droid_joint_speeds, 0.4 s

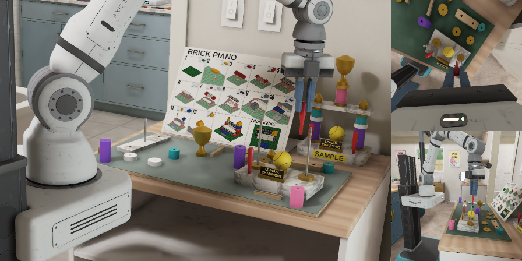R joints 33 28 93 0 58 105, 531 -300 208, 1 0 -100, 67 -74 1, 13. Torso joints 485. Base. Camera -814 -917 568, 79 54 -28, 57 -82 5

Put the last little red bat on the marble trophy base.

[0.18, 0.01, 0.29, 0.00, -0.30, -0.18, 0.92, 0.000, 0.000, 0.000, 0.000]
